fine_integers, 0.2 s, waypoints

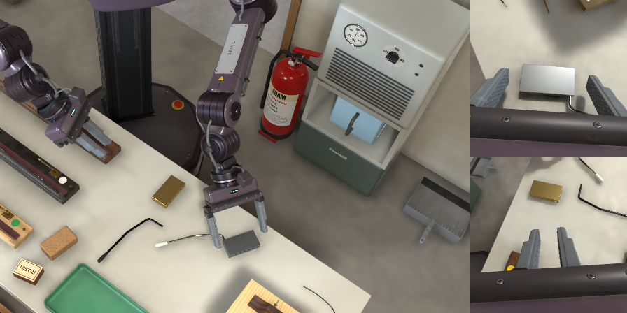R 563 -187 132, 36 57 -74, 85 -53 0, 22. L 800 60 33, 70 6 -71, 8 -100 0, 100. Camera 1333 -270 1208, -51 27 -82, 32 94 11
56340,-18677,13220,-23072,-12794,-8950,2152,80027,5984,3324,-28700,-1137,-11873,10000

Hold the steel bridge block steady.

56304,-18668,13224,-23066,-12801,-8956,2152,80651,5954,1707,-28696,-1137,-11915,10000
